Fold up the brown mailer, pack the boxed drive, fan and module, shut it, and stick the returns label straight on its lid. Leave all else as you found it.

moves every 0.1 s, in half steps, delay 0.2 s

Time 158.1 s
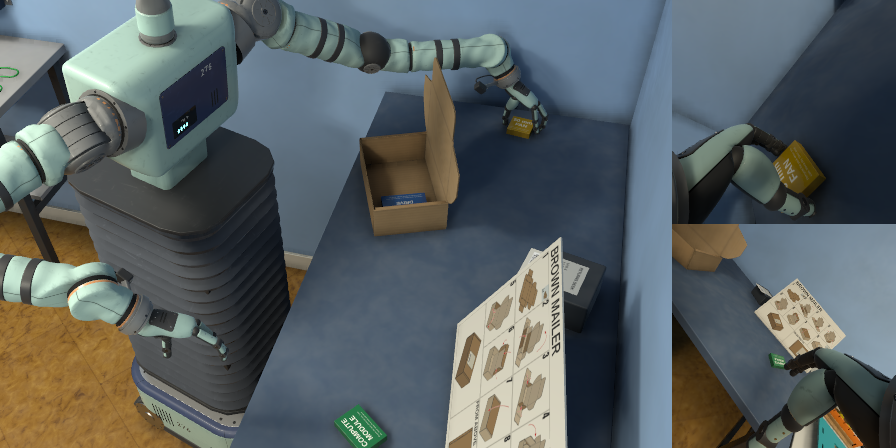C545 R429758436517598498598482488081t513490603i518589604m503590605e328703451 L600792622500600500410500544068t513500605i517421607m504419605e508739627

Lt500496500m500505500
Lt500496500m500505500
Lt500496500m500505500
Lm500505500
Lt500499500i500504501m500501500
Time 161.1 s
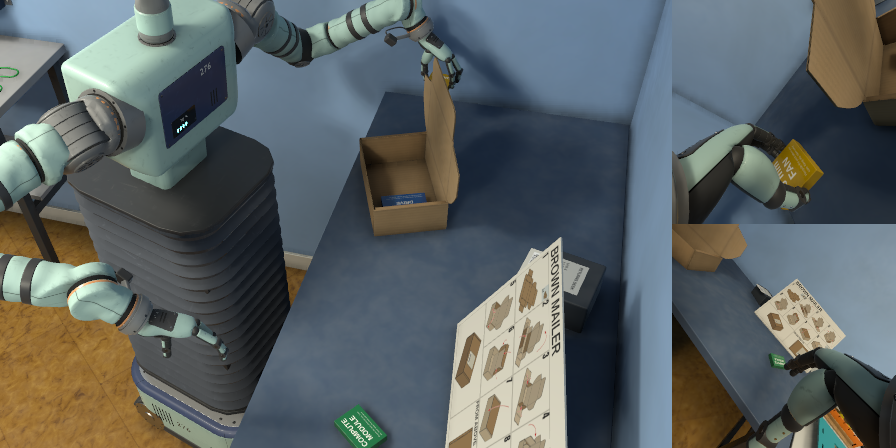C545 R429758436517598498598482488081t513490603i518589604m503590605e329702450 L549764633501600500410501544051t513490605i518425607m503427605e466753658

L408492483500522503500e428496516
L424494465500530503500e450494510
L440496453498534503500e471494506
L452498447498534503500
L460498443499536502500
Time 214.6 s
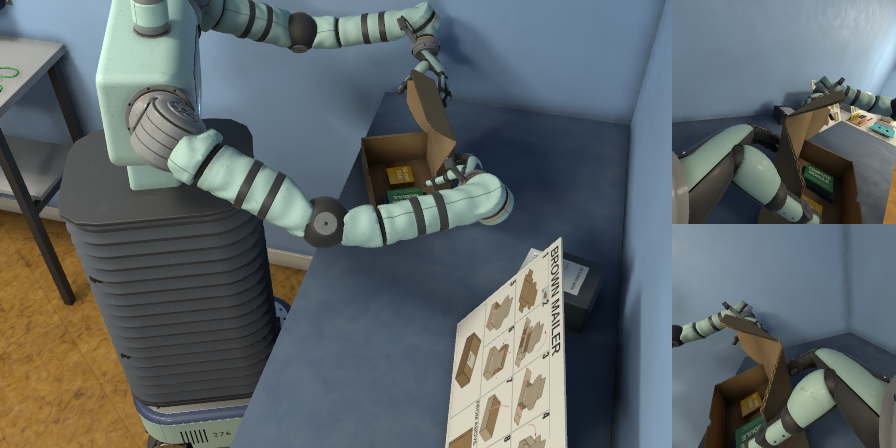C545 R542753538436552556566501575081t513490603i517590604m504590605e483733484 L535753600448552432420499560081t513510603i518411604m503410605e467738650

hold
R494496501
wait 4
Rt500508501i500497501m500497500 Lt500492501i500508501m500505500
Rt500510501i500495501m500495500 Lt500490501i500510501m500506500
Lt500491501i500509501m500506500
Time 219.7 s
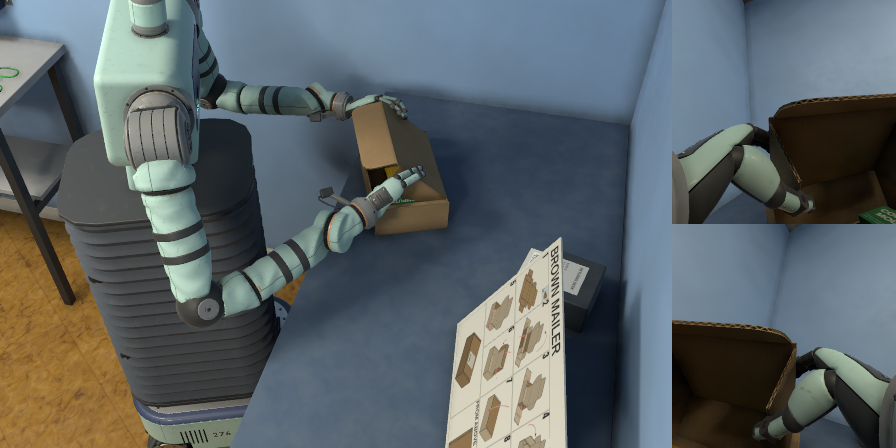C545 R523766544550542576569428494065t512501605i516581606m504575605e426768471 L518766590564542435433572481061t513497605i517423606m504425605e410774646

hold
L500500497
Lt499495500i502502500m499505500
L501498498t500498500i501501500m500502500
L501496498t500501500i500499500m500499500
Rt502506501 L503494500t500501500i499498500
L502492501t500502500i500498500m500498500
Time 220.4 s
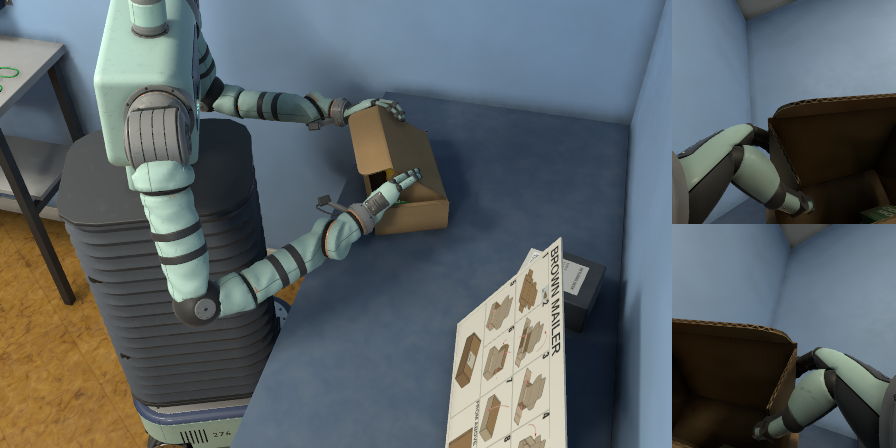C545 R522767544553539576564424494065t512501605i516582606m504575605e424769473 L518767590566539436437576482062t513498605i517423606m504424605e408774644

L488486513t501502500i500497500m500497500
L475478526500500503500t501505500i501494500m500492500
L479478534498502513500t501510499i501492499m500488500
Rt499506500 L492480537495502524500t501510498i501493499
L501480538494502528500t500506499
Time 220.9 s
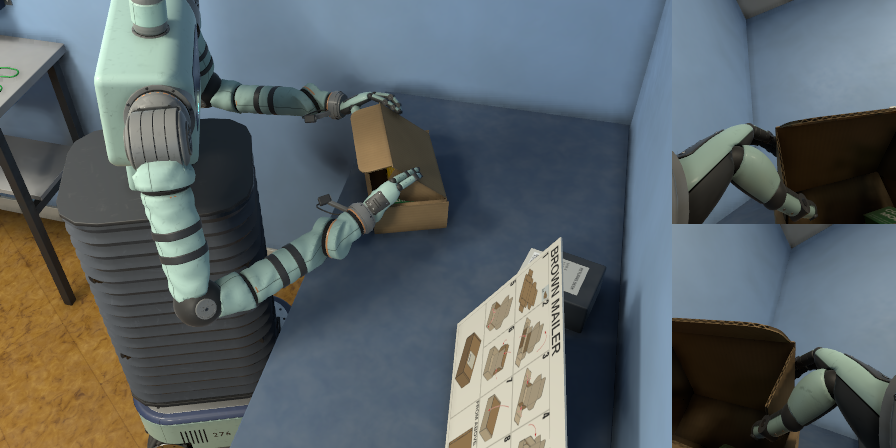C545 R522767545553539576564424494065t514501605i517582606m504576605e424769473 L515764594565541436435574482073t513503605i517416606m504419605e406774647

R500500500 L505482534494504531500
L513484522495504534500
L522484511495502534500
L525486506495502534500
L525486506494504535500
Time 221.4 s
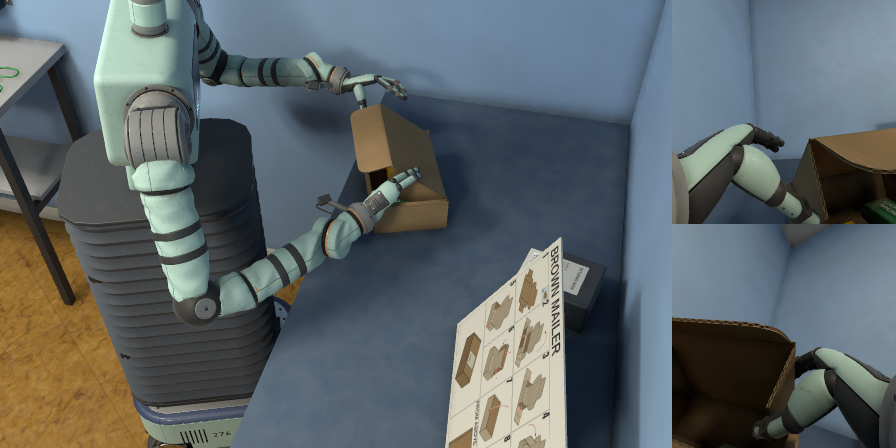C545 R522767545553539575564424494065t513501605i517582606m504576605e424769473 L517760602549554431416551480081t513511603i517412605m504411605e412767662

L525486506494504535500
L525486506495502534500
L525488506496502535500
L525488506495504536500
L525488504494504535500
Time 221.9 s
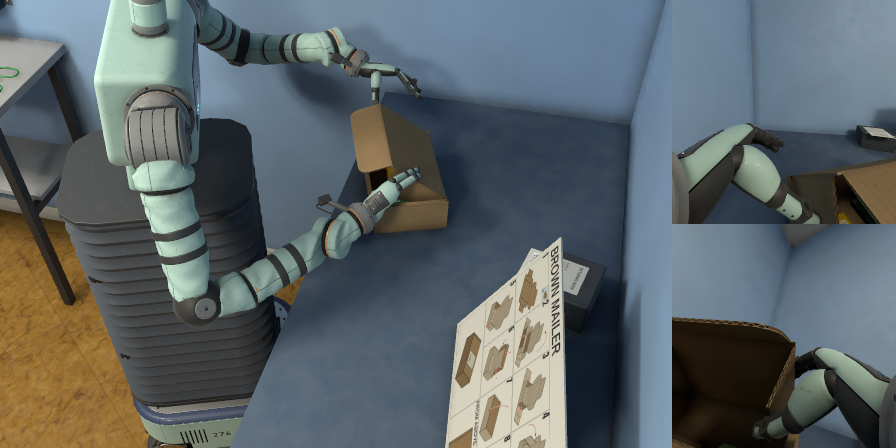C545 R522767545553539575564424494065t513501605i517582606m504576605e424769473 L523758604527563427404519481081t513510603i517412605m504411605e428758669

L524490498494502535500
L523494492494502535500
L522496487495502534500
L521500478495504534500
L519504472494504535500
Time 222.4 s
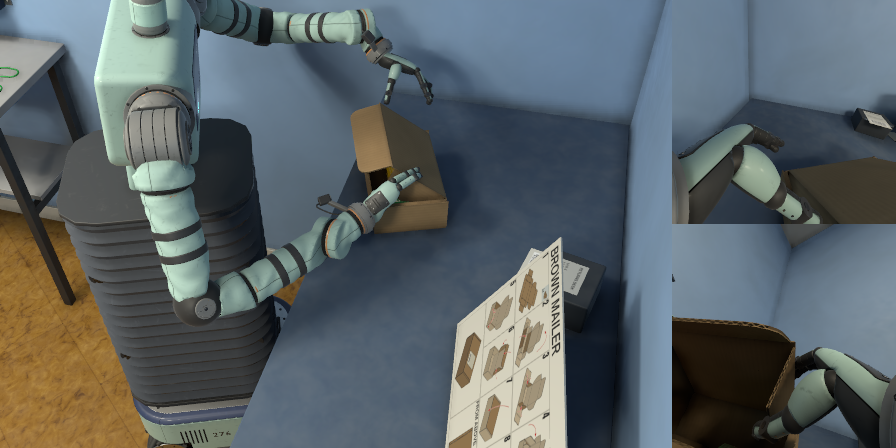C545 R522767545553539575564424494065t513501605i517582606m504576605e424769473 L530757603502563422403484484081t513511603i517412605m504411605e444746672

L520506467494502535500
L521506466495502534500
L520510460495504534500
L522516451495504534500
L526526432495502534500
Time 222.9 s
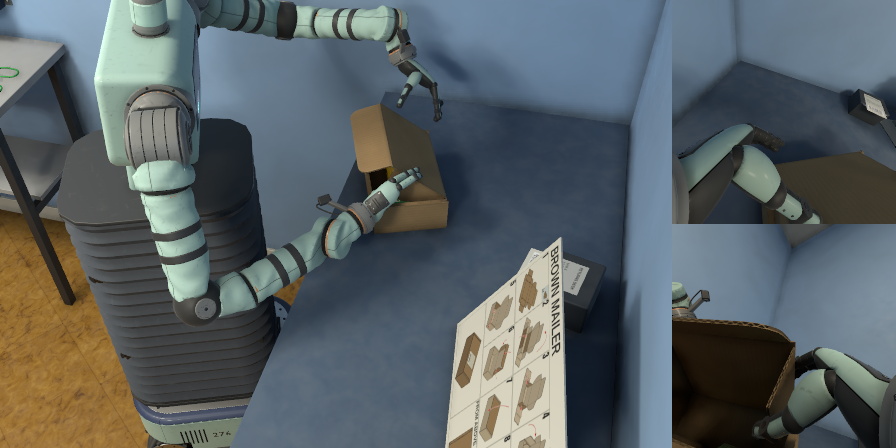C545 R522767545553539575564424494065t513501605i517582606m504576605e424769473 L535758595482556419412454488081t513511603i517412605m504411605e458738665

L526532422496500529500
Rt498505501i501495501 L514520448498500516500
hold
Rt499508500i500494500m500496500
hold
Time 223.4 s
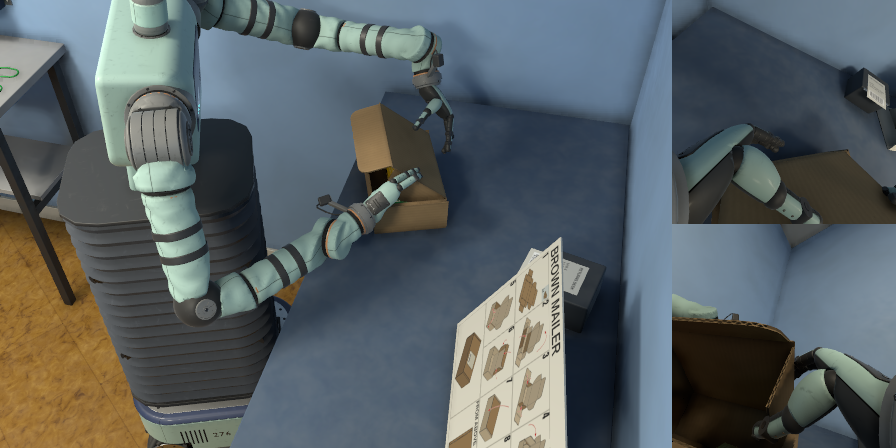C545 R522767544553539575565424494065t513501605i518581607m504576605e424769473 L540765579465544418428431493081t513511603i517412605m504411605e471734647

L499498502500500500500
hold
Ri500499501m500494500
hold
L496502502
L489514504500502500500
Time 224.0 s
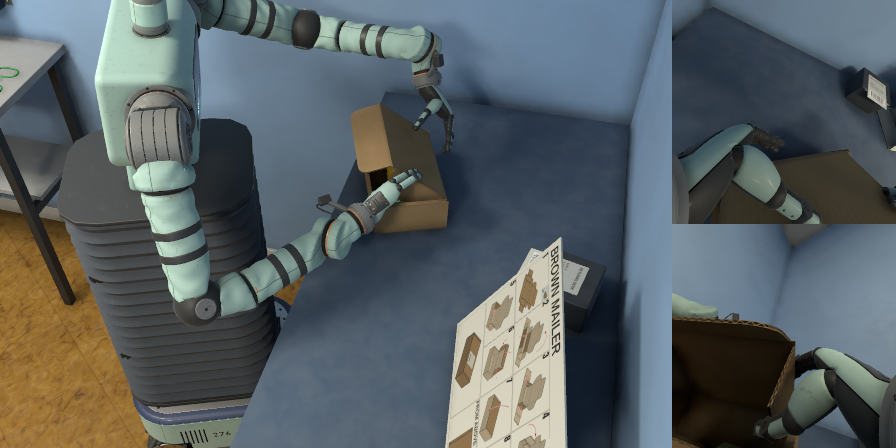C545 R522767545553539575565424494062t512503605i518578606m504576605e424769473 L540765579465545418428431493081t513511603i517412605m504411605e471734646

L481524506501504498500
L479522504501504496500
L483514502499502494500
L492504501
hold
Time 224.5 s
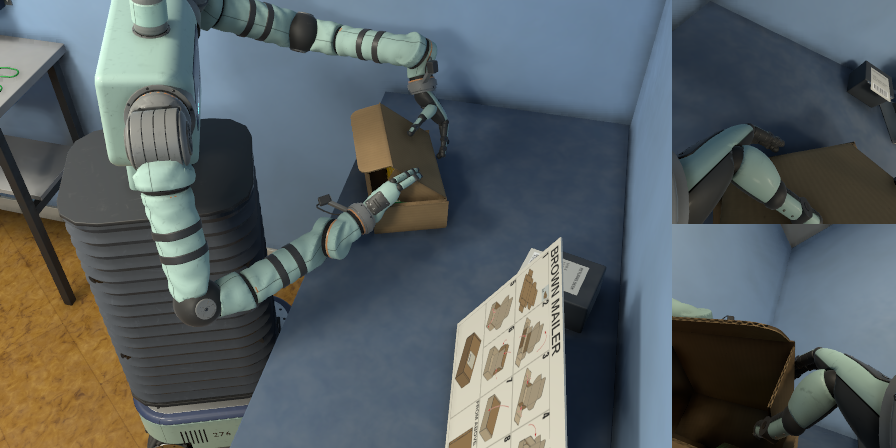C545 R522767545553539575565424494063t512502605i518580607m504575606e424769473 L537770580464546419427432494081t513511603i517412605m504411605e469737648

Lt497499500
Rt501507501i500496500m499496500
Rt501505501i500498500m500497500 L496498499
R502496501t500501500i500500501m500499500 Lt496498500
R502494501t500499500i500502500m500501500
R502492501t500499500i500502500m500502500
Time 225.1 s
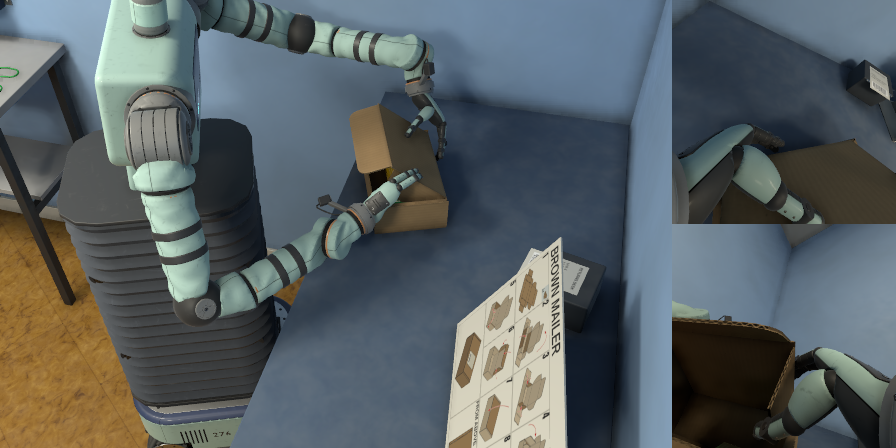C545 R522767545553539575564424494063t512501605i518578607m504575606e424769473 L536770580464545418426433495081t514512603i517412605m504411605e468738649

R500490497t500499500i500502500m500503500 Lt496497501
R489486484t500499500i500503499m500503500
R480482473500498500500t501494500i500504499m500509500 Lt495496501
R481480468496496499500t501490499i500505499m500512500 Lt496495501
R486480465493494500500t501492499i500505499
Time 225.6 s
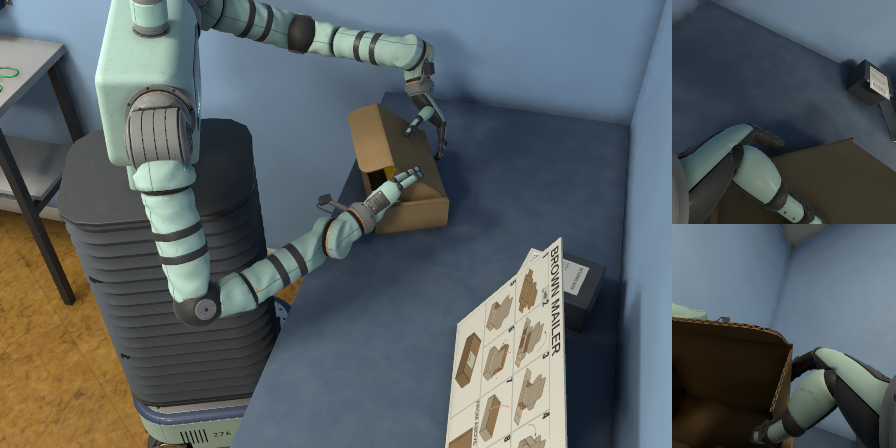C545 R523766544553539575565424494069t512498604i518582606m504577606e423768471 L536770580464545418426433495081t514513602i517412605m504411605e468738649

R489480464490492500500t500497499i500504499 Lt496495501
R490476467484488501500t500499500
R481466478477484500500
R474458491473480500500 Lt497495501
R471456496471478498500 Lt497494501
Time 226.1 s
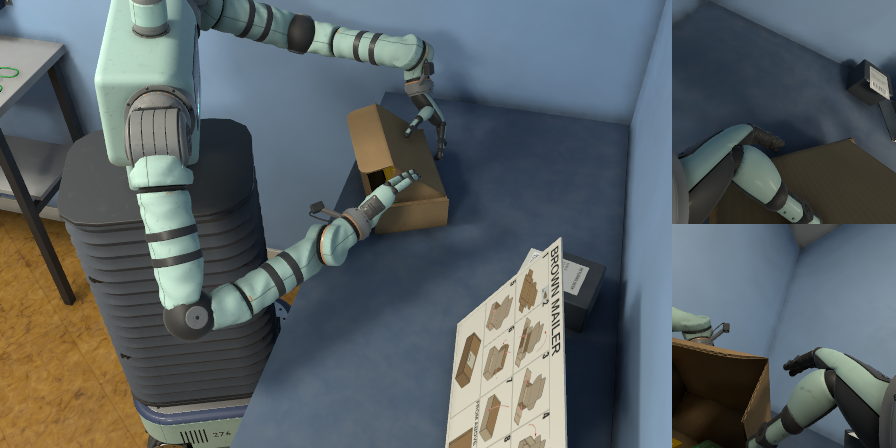C545 R518761533547546575565424506081t512489603i518588605m504589606e424758456 L536770580464545418426433495081t513512603i517412605m504411605e468738649

R470456500471478498500
R470458510471478498500 Lt497494501
R469462522471478498500 Lt497494501
R465470536470478500500 Lt497495500
R463476550472478501500 Lt497496500
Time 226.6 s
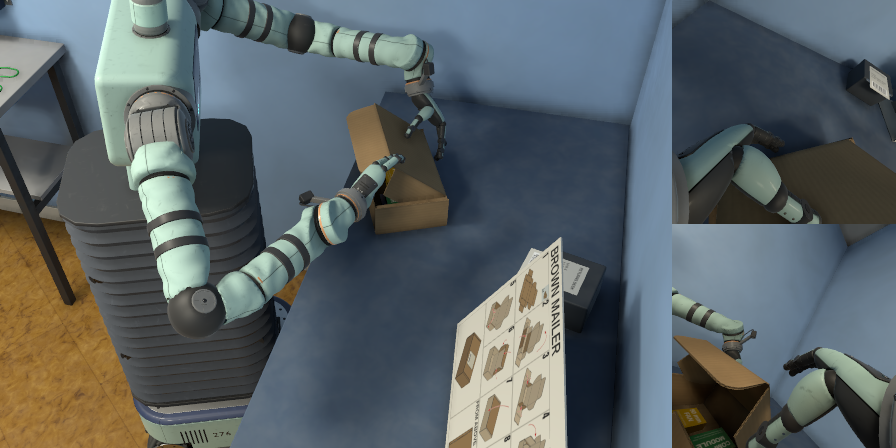C545 R510750532534566568560430539081t512489603i518588605m504590606e435731439 L536770580464545418426433495081t513510603i517412605m504411605e468738649

R464482558473478500500
R464490565471478498500
R465504574470478500500 Lt496498500
R467516580470478500500
R468524583470476500500
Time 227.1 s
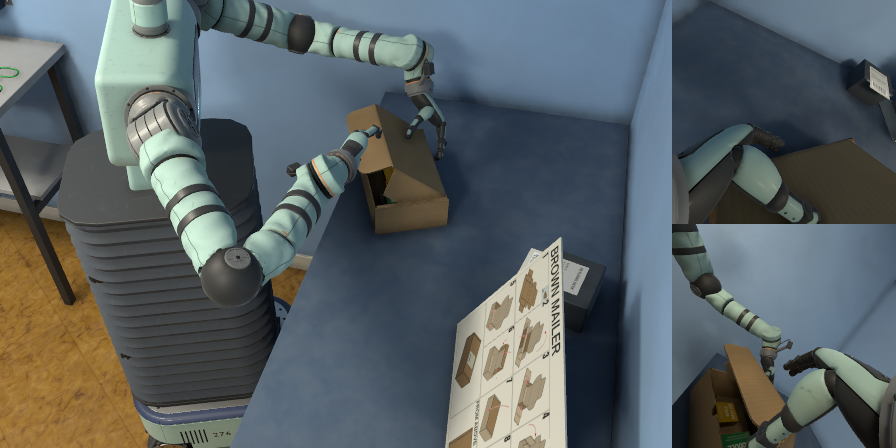C545 R501746546522582553548444567081t512489603i518588605m504590606e452714440 L536770580464545418426433495081t513507603i517412605m504411605e468738649

R471522576474480501500 Lt497498500
R482510544486490499500
R493500512 L497498500
hold
hold
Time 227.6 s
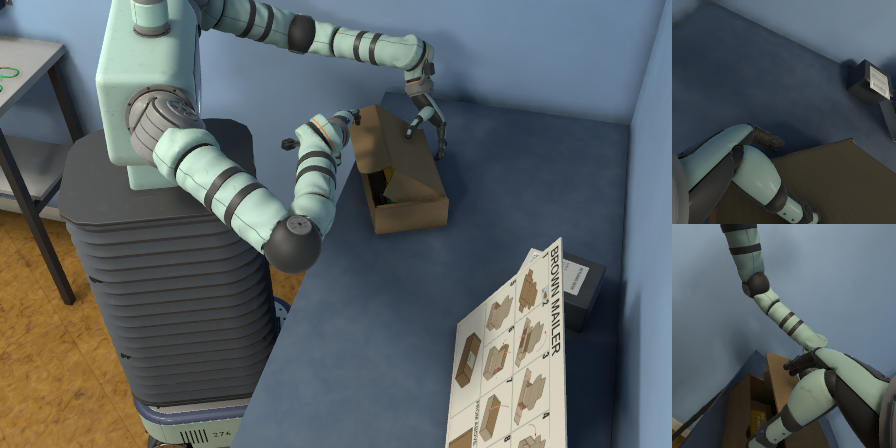C545 R493752564514593535535463586081t512489603i518588605m504590606e472715455 L537771580464545418426433495081t513507603i517412605m504411605e468738649

hold
hold
R500498503
R500498503
hold
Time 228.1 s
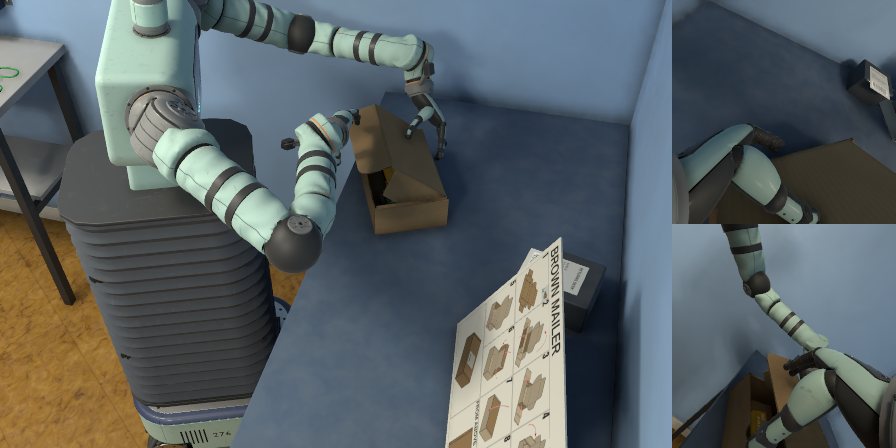C545 R493752564514593535535463586081t512489603i518588605m504590606e472715455 L536770580464545418426433495081t513507603i517412605m504411605e468738649

hold
hold
Lt498499500
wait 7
R502514497504498498500 L494498501500498500500
R505532494508496496500 L490498503500496500500t499499500
R508538496511500496500 L489496502500494500500
R509538502515504494500 L489496502500494503500
R511536506519510492500 L490496503500496503500t498499500
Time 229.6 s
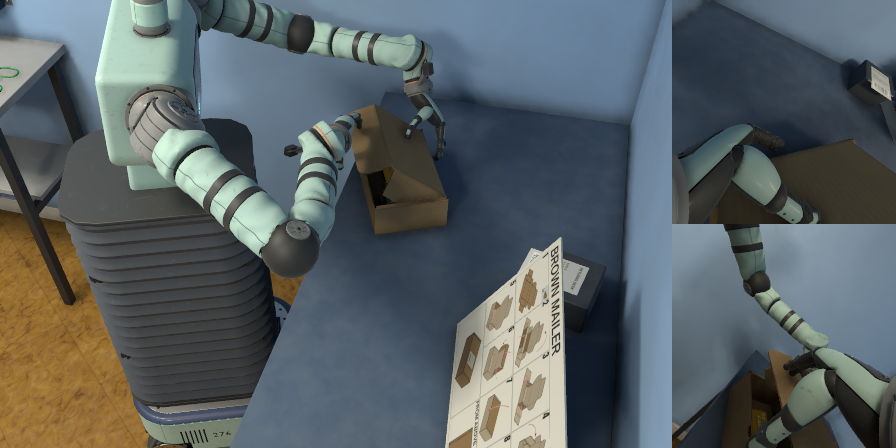C545 R495756563515591538533459585081t512489603i518588605m504590606e470718454 L536771580465545418427432494081t513507603i517412605m504411605e467739650

R512534507522514491500 L490498503500496503500
R516532509523516490500m498499500 L492498501499498504500
R517528510521518488500 L493496500498500506500
R522526511521518488500 L493496500498500506500
R524524511521516488500m496499500 L493498500
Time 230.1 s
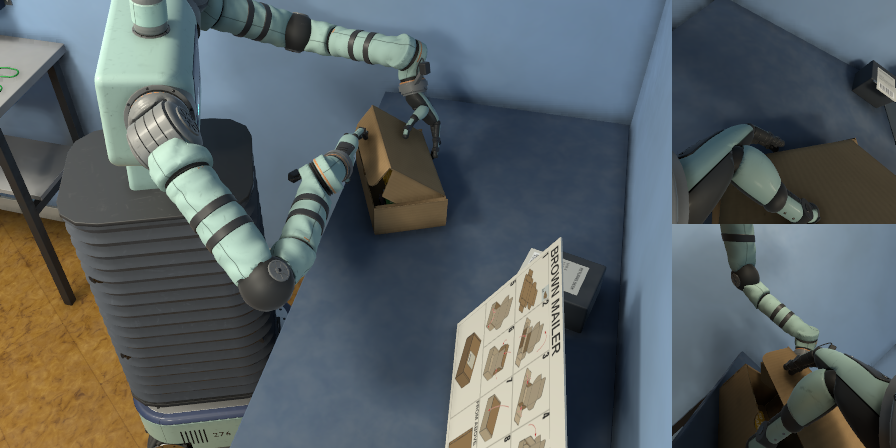C545 R498766565526581553536442573081t512489603i518588605m506590605e458740455 L534770580467544417429430490081t514505603i517412605m504410605e466739652

R514524505512512491500m496499500 L488500499502502491500
R500522500 L487504498502502477500m498504501
R493520500m495499500 L485506496504500471500
R493520500 L484508498504500471500m498504501
R491518498m495501500 L485510496503500470500t495500500m498504501
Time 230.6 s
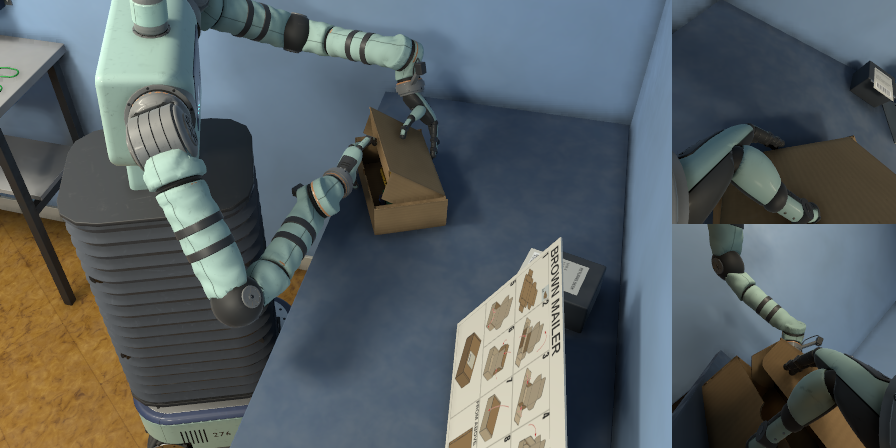C545 R502771567538570560537429560081t512489603i518588605m505590605e444756462 L533770580468545417427432491081t514505603i517412605m505408605e464741654

R491518498m495502500 L488512496504500468500
R488516499m495504500 L488512496506500469500t491500500
R487510498m496506499 L488512496506500469500
R487496488498500503500m497508499 L490514497506500469500t487499500
R486482479496498505500m497510498 L492516497504500471500t486498499m501499499
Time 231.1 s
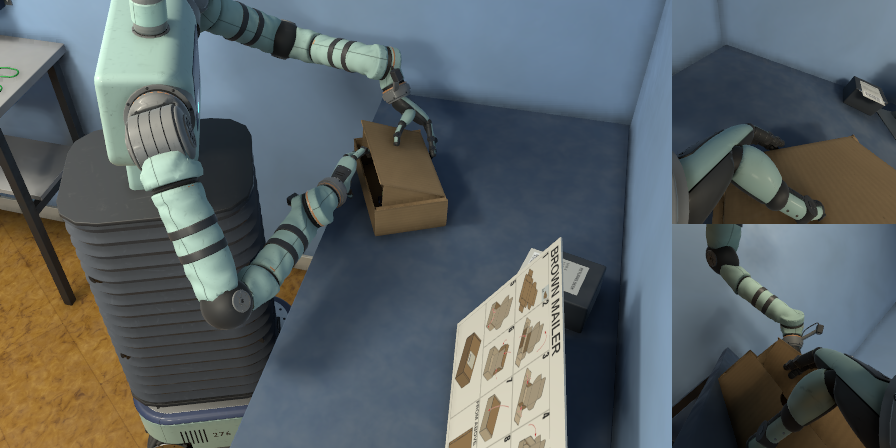C545 R499778567538571560537429560081t512489603i518588605m503584606e439759462 L531773580484555418410457489081t520506603i517412605m503411606e456747657

R485476474494498505500m497511497 L495516496504500471500
R488474473494498505500m497512497 L497518498506500469500t483498499m501498499
R486476475494498505500 L498516499506500469500t484499499
R484480478495498504500m502499500 L497510500503500472500t488499499m500499500
R488486486m503496501 L496508502503500482500
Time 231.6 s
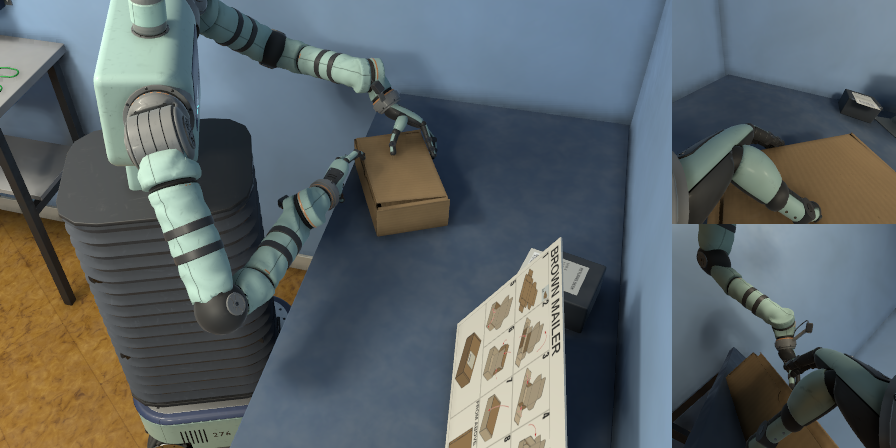C545 R495776562536574557538433563081t513489603i518588605m501590605e439753455 L530775580497560420403479487081t516505603i517412605m503412605e449754657

R495494496499500502500
hold
hold
Rm500499500 Lt486497499
R498496499
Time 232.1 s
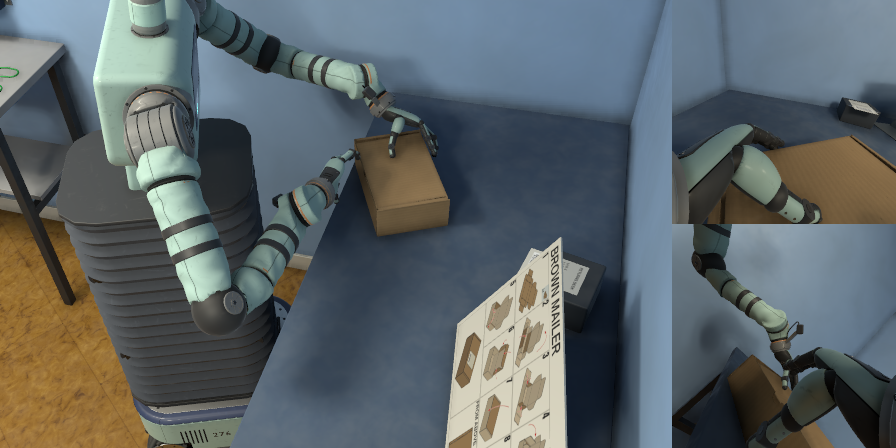C545 R492773558533577555540436566081t513489603i518588605m503591605e439749452 L530776580506561421401493487081t515507603i517412605m503410605e446756657

R497490490 L502494501
R494480478 L508470506
R492472471 L504448528
R492470471 L487438550t500502500
R489472472 L471440566t508505501
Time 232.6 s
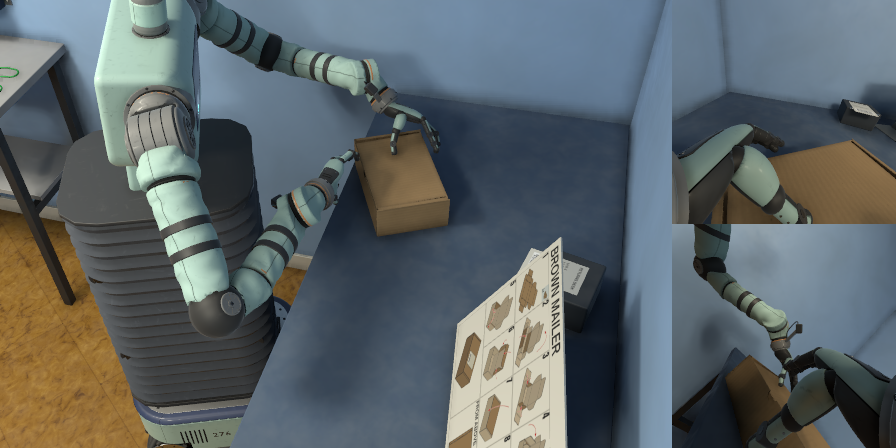C545 R491770554533577555540436566081t513489603i518588605m503590605e438747449 L532772582506561421401493487081t504505602i517412605m503410605e447755658

R489472472 L466442572t510506501
R493478480 L475458554
L489482522500502500500
R500498497
hold
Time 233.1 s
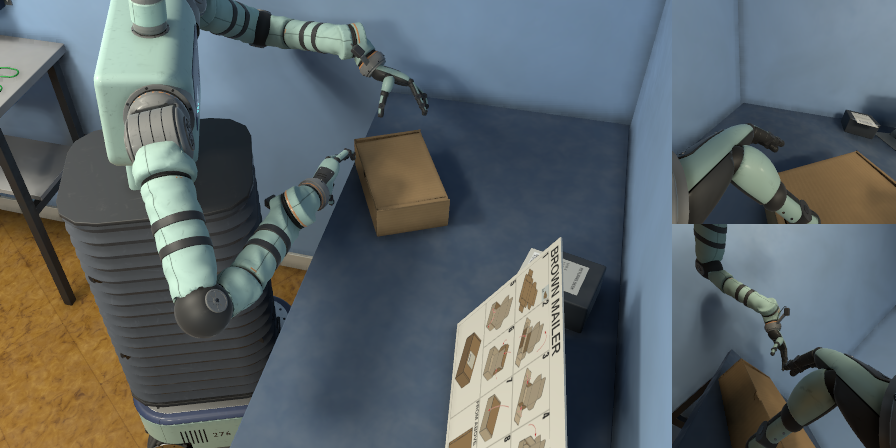C545 R490764547533577555539436566081t513489603i518588605m503590605e435738442 L525759597507562422401495487081t512510603i517412605m503410605e442747672

L498496499
hold
hold
R494496501
hold
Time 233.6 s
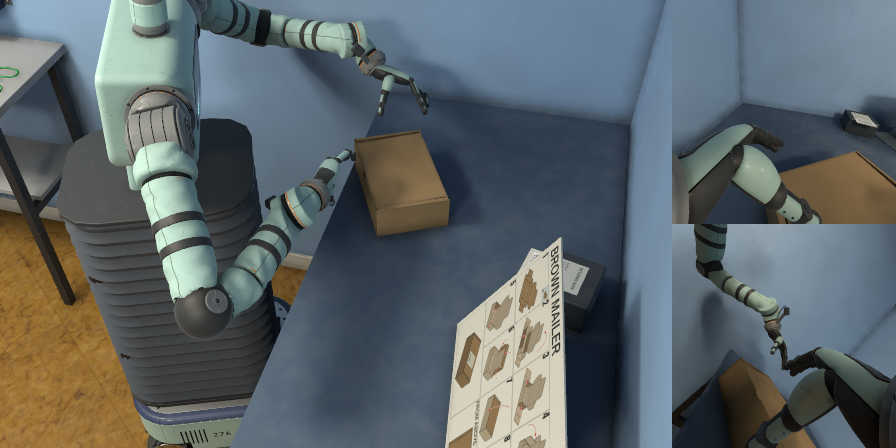C545 R490764547533577555540436566081t513489603i518588605m503590605e435737442 L526759597507562422401494487081t512511603i517412605m503410605e442747673

R498498499
hold
hold
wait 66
Re511492498
Re518482496
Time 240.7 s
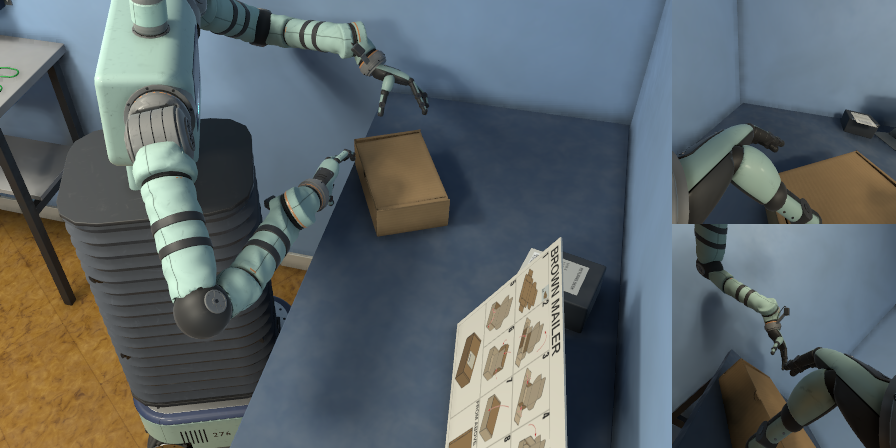C545 R489764547533577555540436566081t513489603i518588605m503590605e435737442 L526759597506562422401494487081t512511603i517412605m503410605e442747673

Re521478496
Re521476496
Re522476497
Re521478498
hold
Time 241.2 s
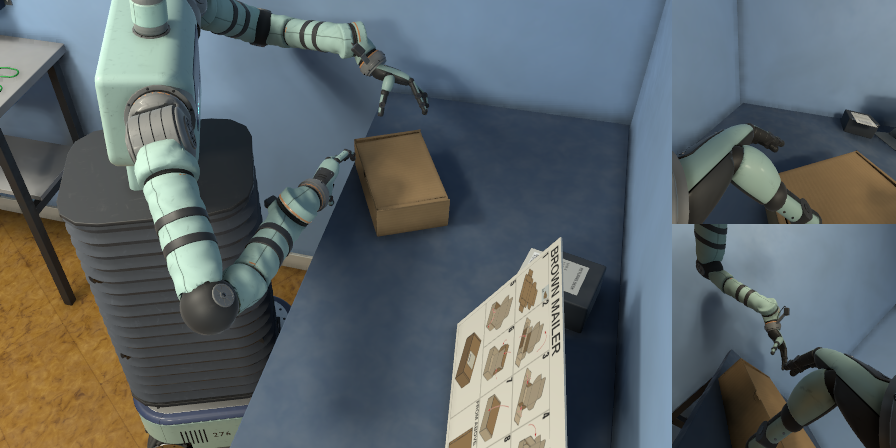C545 R489764547533577555540436566081t513489603i518588605m503590605e439733441 L526759597506562422401494487081t512511603i517412605m503410605e442747673

hold
hold
hold
Le496514489
Le490536470
Le486550452
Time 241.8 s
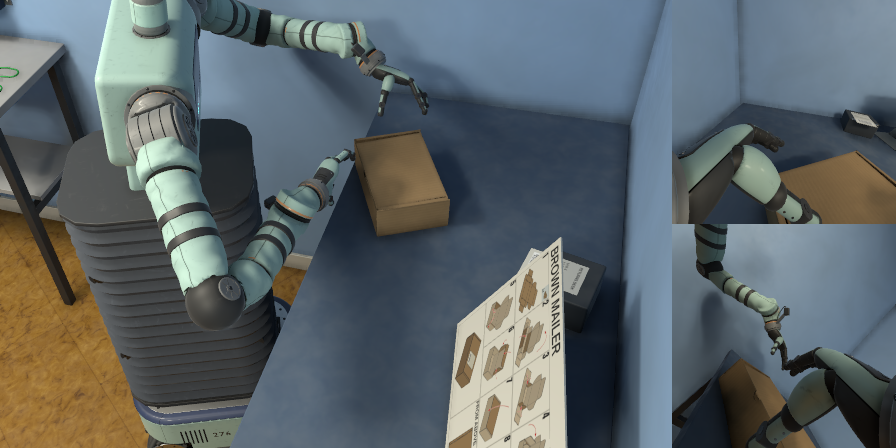C545 R489764547533577555540436566081t513489603i518588605m503590605e441730440 L526759597506562422401494487081t512511603i517412605m503410605e442747673

Le486554442
Le486552435
Le491538446
hold
L499498502
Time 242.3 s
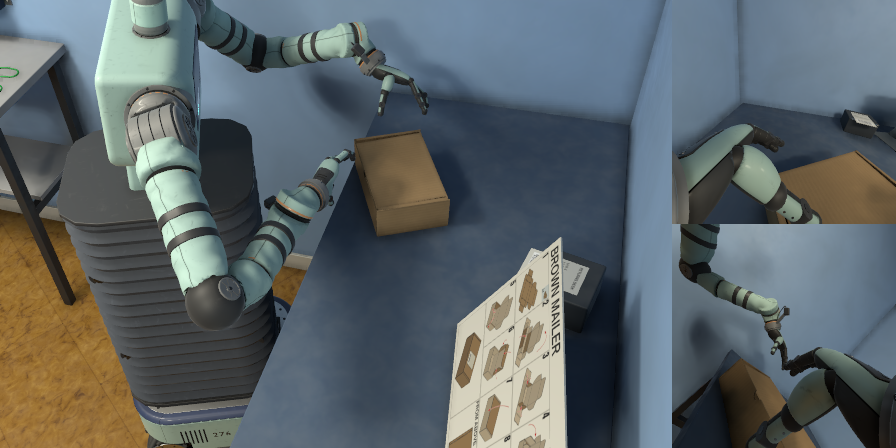C545 R489764547533577555540436566081t513489603i518588605m503590605e441730440 L526759597506561421401494488081t512511603i517412605m503410605e438760660

hold
hold
hold
hold
hold
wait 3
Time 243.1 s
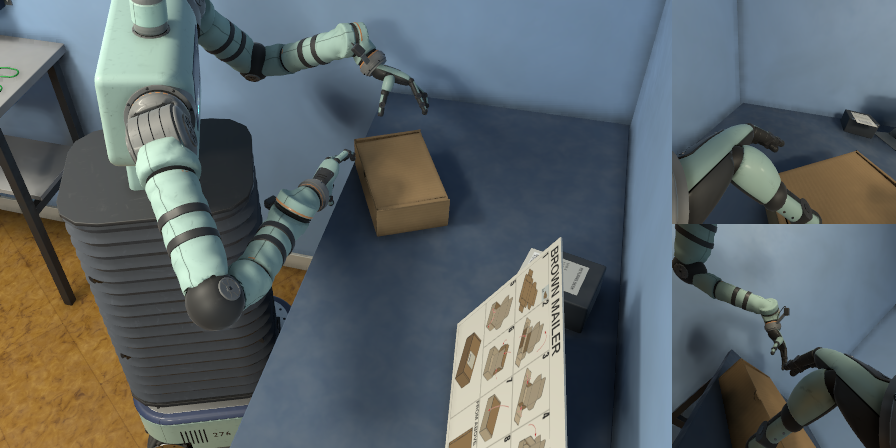C545 R489764547533577555540436566081t513489603i518588605m503590605e441730440 L526759597506562422401494487081t512511603i517412605m503410605e438761657

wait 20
R522498487500514497500t500506502i500494501m500493501
R546496475502530494500t500511502i500489501m500488501e485520504
R554494471503536492500t500511501i500489500m500487500e484528508
R556494469500536493500t500512500i500493499m500489500e484534511
R556496469500536493500t500509500i500493499m500489500e488536516
R556496469502536491500t500510500i500489500m500488500e493536520
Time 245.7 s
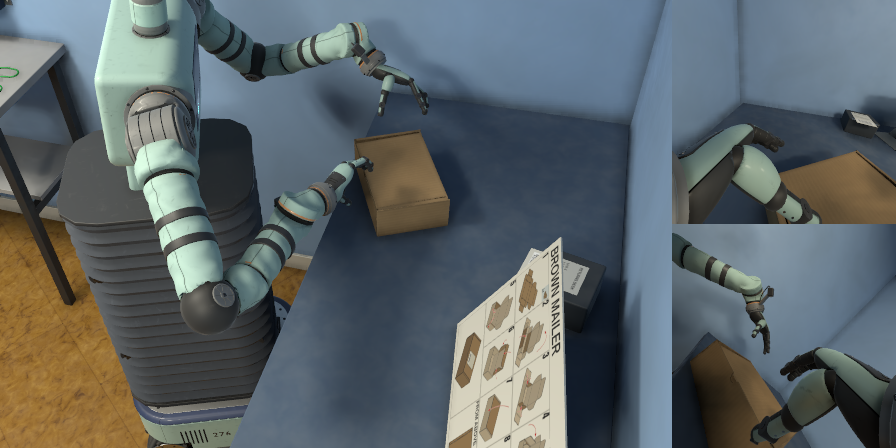C545 R498764542545575549549434557068t513498605i518577606m503580606e438734441 L526759597506562422401494487081t512511603i517412605m503410605e438761657

R554494471502536491500t500512500i500488500m500488500e496538522
R554494471502536494500i500489500m500495500
R557494470502538494500t500508500i500495500m500495500
R557494470500538493500t500503500i500497500m500497500
R556494472500536493500t500503500
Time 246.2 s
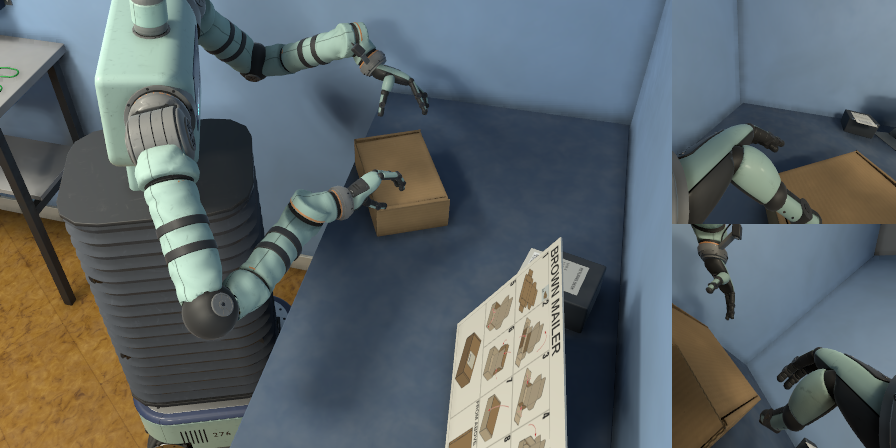C545 R517763532564571530562429535036t513514605i518563605m503564605e437743446 L526759597506562422401494487081t512511603i517412605m503410605e438762657

R556494472502536491500t500505499i500495499m500497499
R556496472502538491500t500502500i500499500m500499500e516540549
R557496470500538493500e522536551
R559494472500536493500t500499500e524534555
R558494473500536493500i500501500e527532558
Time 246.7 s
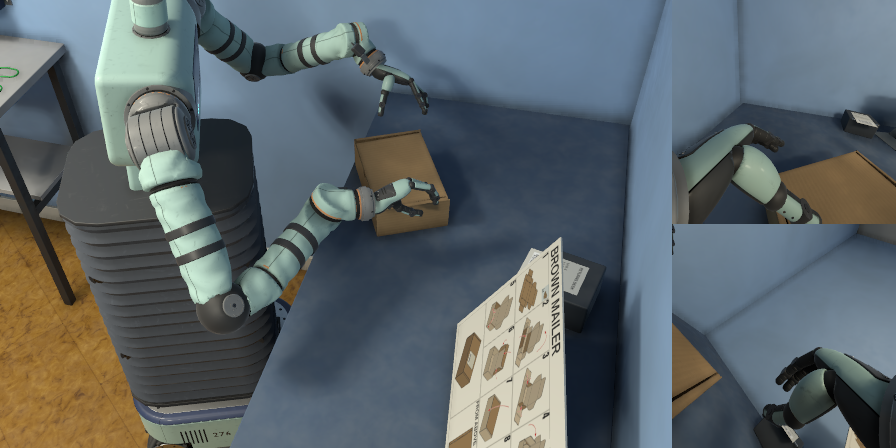C545 R533763523575566506565425512028t513519605i518559605m503560605e439755457 L526759597507562422401494487081t512511603i517412605m503410605e438761657

R558492473500536493500e532526561
R557492470500536493500e535520564
R558494469500538493500e539514564
R559496472500538493500e545508566
R560496473503536492500e548500566
